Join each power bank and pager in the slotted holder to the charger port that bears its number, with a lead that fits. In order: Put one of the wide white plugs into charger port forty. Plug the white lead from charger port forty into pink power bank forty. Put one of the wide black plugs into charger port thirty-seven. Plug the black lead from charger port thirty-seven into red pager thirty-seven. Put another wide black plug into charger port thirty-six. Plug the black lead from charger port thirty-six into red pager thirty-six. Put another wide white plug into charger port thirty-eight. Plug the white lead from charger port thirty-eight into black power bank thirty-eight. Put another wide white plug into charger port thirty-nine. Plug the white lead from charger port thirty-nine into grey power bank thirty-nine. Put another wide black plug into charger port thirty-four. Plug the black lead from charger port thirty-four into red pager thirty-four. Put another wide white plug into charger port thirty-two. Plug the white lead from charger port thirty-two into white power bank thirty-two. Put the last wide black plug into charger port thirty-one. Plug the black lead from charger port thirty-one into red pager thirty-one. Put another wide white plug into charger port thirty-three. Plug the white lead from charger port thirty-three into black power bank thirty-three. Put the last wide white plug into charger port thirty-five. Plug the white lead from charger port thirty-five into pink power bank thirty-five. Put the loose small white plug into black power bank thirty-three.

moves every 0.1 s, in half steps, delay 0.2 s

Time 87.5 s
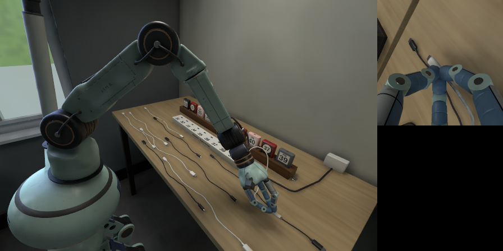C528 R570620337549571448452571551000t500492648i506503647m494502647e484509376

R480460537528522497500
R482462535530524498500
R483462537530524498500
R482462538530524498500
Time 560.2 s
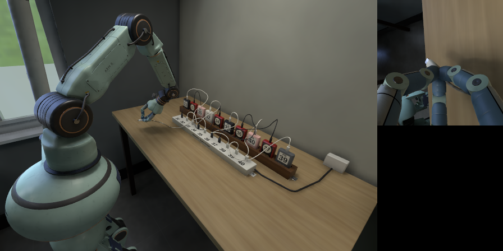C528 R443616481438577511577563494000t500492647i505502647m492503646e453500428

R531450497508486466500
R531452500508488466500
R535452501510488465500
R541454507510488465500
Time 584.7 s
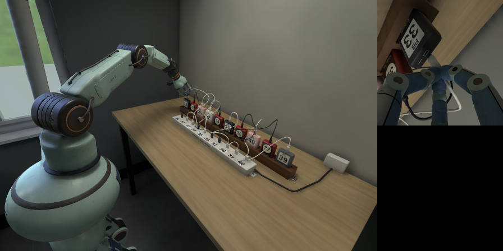C528 R505600549550580533559441555000t500494645i506503648m494503648e444527451

R497494500
R494494497
R493496496
hold
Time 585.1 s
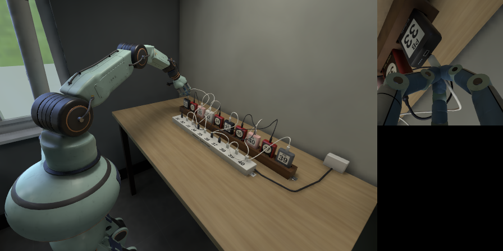C528 R505599549550581532560441555000t500494645i506503648m494502648e443526451

hold
R500500500
hold
hold
hold
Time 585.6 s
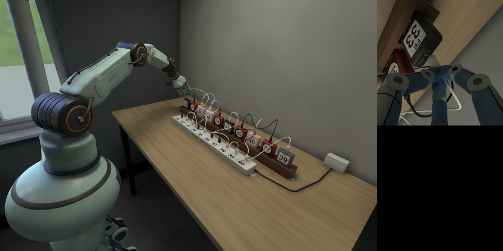C528 R504599549550581532560441555000t500494645i506503648m494502648e443525450

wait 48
R499502499
R499504499
R500504500
R500506500
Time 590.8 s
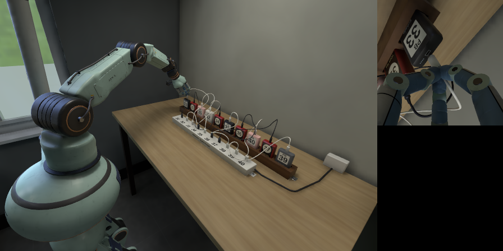C528 R504599549550581532560441555000t500494645i506503648m494502648e443525450

R500506500
hold
hold
R500506500
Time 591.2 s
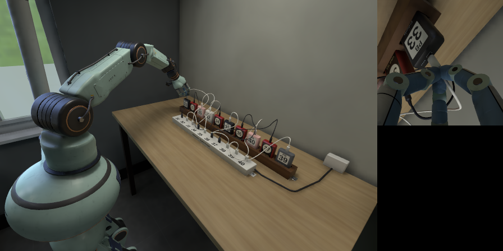C528 R504600549550580533560441555000t500494645i506503648m494503648e443525450

R500508500
R499512499
R499516499
R499518499
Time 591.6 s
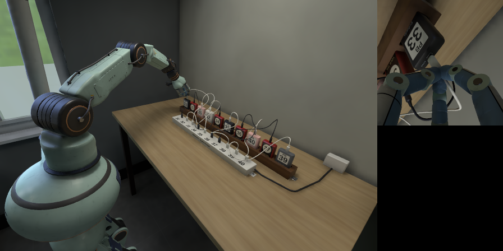C528 R503601549550580533559441555000t500494645i506503648m494503648e443525450

R497522497
R499522496
R501520496
R501524496
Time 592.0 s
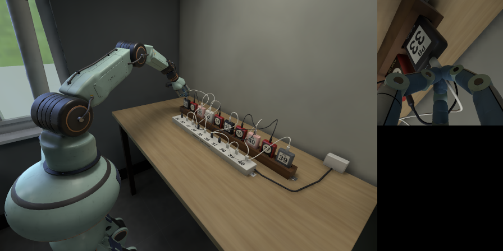C528 R503602548550580533559440554000t500495645i507505648m494505648e443525450

R500526497
R499524499t500504499i488491493m512491493
R499524501t500504498i487490492m513490492
R501524504t500505498i486489491m514489491
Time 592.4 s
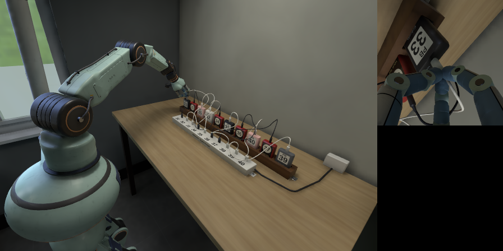C528 R503603548550580534559440554000t500495645i507507648m494507648e443524450

Rt500505497i485488490m515488490
R503520500t500506497i484488490m516488490
R501516499t500507496i483487488m517487488
R503508500i482487488m518487488
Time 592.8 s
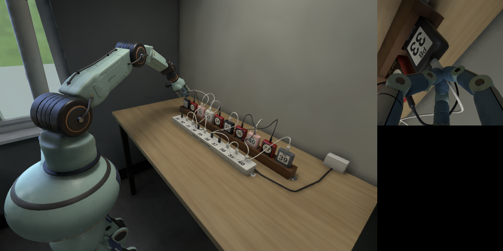C528 R503603548550580534559440554000t500496645i506507648m494506648e443525451

R504500501t500508495i481486487m519486487
R504496501t500509495i480487486m520486486
R503496500t500510494i479487485m521487485
Rt500506497i485491490m516490490
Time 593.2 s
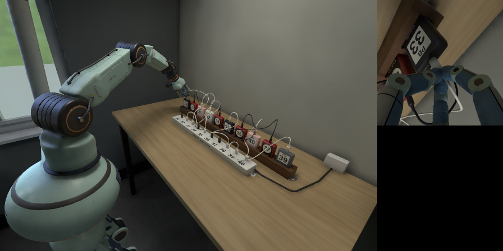C528 R503602549550580533559441555000t500496645i506504648m494504648e443525451

R501500501t500502499i490494494m511494494
R500502500
R500504500i490494494m511494494
hold
hold
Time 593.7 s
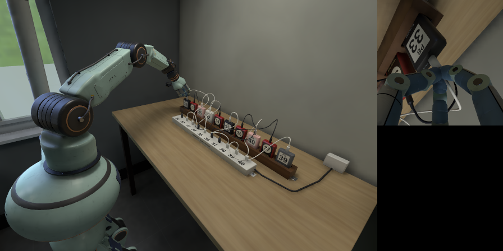C528 R504601549550580533560441555000t500495645i506504648m494503648e443525451

hold
R500500500
R500498500
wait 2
Ri490495494m510495494
Rt500500499i494497496m506497496
Rt500495501i501502498m498502498
Rt500491501i506505499m493505499
Rt500492501i506505499m493505499
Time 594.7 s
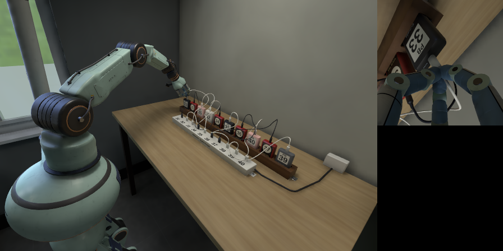C528 R504601549550581532560441555000t500493646i507503648m493503648e443525451

Ri506505499m494505499
Ri503502500m497502500
Rm499501500
hold
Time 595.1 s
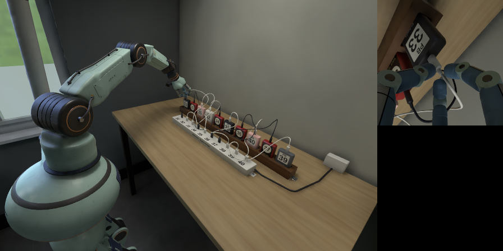C528 R504601549550580533560441555014t500485647i513508646m487507646e443525450

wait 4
R499498499
R496494496
R490488493
R484484487
R476474482
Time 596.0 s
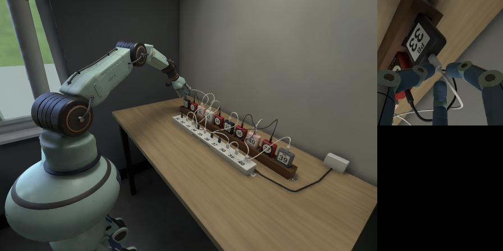C528 R503600548550581532560441555017t500484647i514509647m486508646e442523450

R467464476
R453450468
R443440458
R433438451
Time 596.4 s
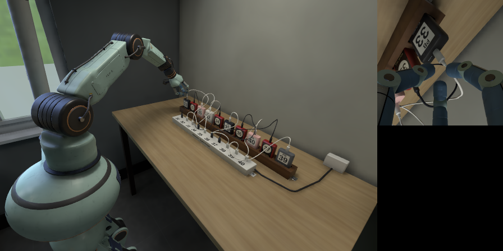C528 R498595545550580533559441555017t500484647i514509647m486508646e440515447

R430446448
R427454448
R425460445
R423460444
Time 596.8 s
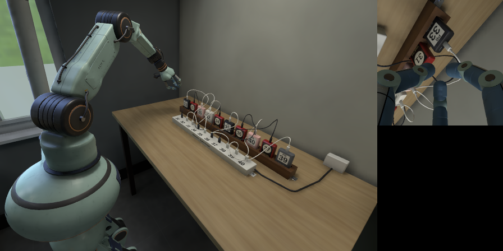C528 R482581533550580533559441554017t500484647i514509647m486508646e431494434

R429464447
R456478468
R484494490
R499502501
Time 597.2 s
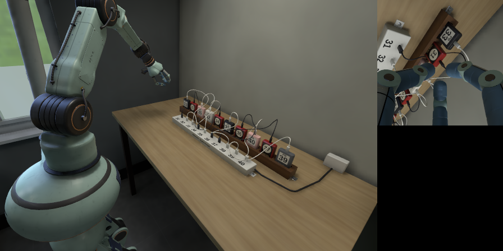C528 R468574523550580533559441554017t500484647i514509647m486508646e425485425

hold
Rt500494500i505503500m495503500
Rt500482500i515509500m485509500
Rt500472500i524514500m476514500
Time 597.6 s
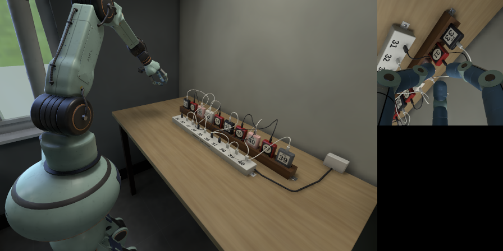C528 R466573522550580533560441555017t500484647i514509647m486508646e424484424

Ri520511500
hold
hold
hold
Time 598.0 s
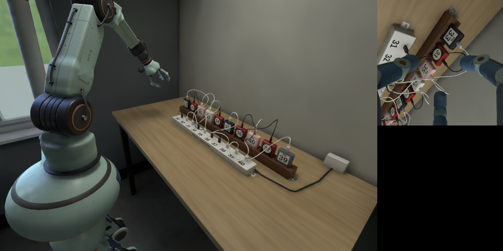C528 R466573522550581532560441555068t500457647i536521647m464521647e424484424

hold
hold
hold
hold
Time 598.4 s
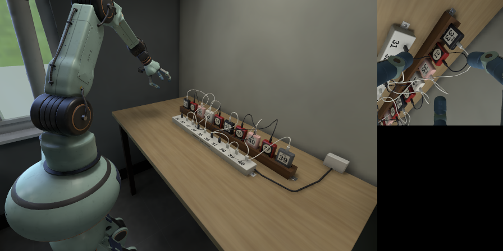C528 R466573522550581532560441555074t500455647i539522647m461523646e424484424

hold
hold
hold
hold
